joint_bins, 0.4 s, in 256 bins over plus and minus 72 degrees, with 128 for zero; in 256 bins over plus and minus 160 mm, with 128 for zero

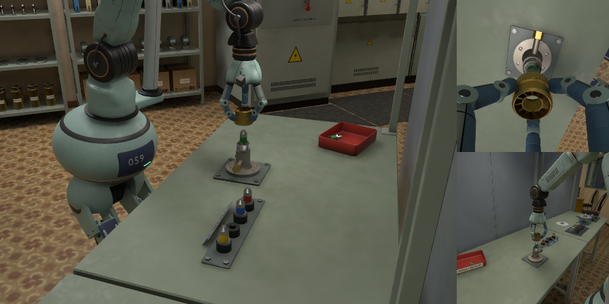R joints -11 9 112 -2 49 -169, 402 78 169, 0 0 -100, -100 -2 0, 41, tips 0 -29 145, 24 15 145, -24 15 145. Torso joints 251. Base. Camera 1040 -801 546, -56 72 -41, 79 62 0

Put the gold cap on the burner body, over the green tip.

129 130 128 128 126 127 48 128 128 128 128 128 128 128 128 128 128 128 128 128
